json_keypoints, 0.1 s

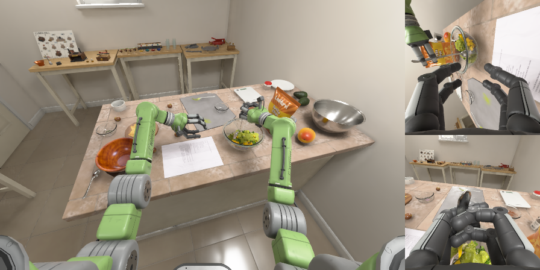R 754 -204 212, 90 37 -24, 39 -92 8, 0, tips 19 18 124, 18 -14 90, -18 -23 96, -18 6 124. L 658 11 149, 18 -83 -53, -11 52 -85, 42, tips 19 29 147, 18 -29 147, -18 -29 147, -18 29 147. Base. Head 0 45. Camera 115 1 650, 71 0 -71, 0 -100 0
{"right": {"points": [646.1, -247.4, 241.1, 749.9, -194.4, 211.0, 757.8, -212.7, 212.6], "thumb": [19.1, 17.8, 124.2], "index": [18.4, -14.4, 89.9], "middle": [-18.4, -22.9, 96.1], "ring": [-18.4, 5.8, 124.4]}, "left": {"points": [637.1, 110.6, 213.1, 654.9, 27.1, 123.2, 661.7, -5.0, 175.7], "thumb": [18.6, 28.7, 146.6], "index": [18.4, -29.2, 146.6], "middle": [-18.4, -29.2, 146.9], "ring": [-18.4, 28.8, 146.7]}, "base": [0.0, 0.0, 0.000], "head": [0.000, 0.780]}

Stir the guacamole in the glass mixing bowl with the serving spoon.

{"right": {"points": [647.7, -276.1, 257.8, 751.5, -224.4, 225.4, 759.3, -242.7, 227.7], "thumb": [18.7, 28.3, 112.6], "index": [18.4, -21.8, 89.6], "middle": [-18.4, -21.7, 96.7], "ring": [-18.4, 19.2, 113.5]}, "left": {"points": [637.6, 110.1, 213.0, 655.4, 26.6, 123.2, 662.2, -5.3, 175.3], "thumb": [18.6, 28.0, 146.6], "index": [18.4, -29.3, 146.6], "middle": [-18.4, -29.3, 146.9], "ring": [-18.4, 28.3, 146.7]}}
